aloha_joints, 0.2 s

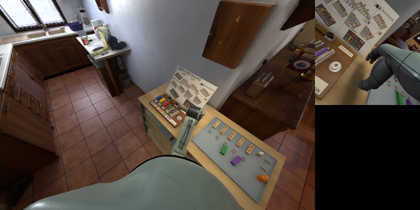R joints 8 13 115 -12 -93 16, 615 -95 916, 0 0 -100, 89 -46 0, 81, tips 19 6 148, 31 106 150, 8 106 150, -13 48 80. Torso joints 637. Base. Camera 104 24 1614, 62 21 -76, 32 -95 0
[0.133, 0.226, 2.013, -0.204, -1.616, 0.272, 0.70, 0.019, 0.006, 0.148, 0.031, 0.106, 0.150, 0.008, 0.106, 0.150, -0.013, 0.048, 0.080, 0.637, 0.000, 0.000, 0.000]

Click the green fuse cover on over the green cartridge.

[0.259, 0.195, 2.049, -0.126, -1.613, 0.162, 0.71, 0.019, 0.005, 0.148, 0.031, 0.106, 0.150, 0.008, 0.107, 0.150, -0.013, 0.048, 0.080, 0.637, 0.000, 0.000, 0.000]
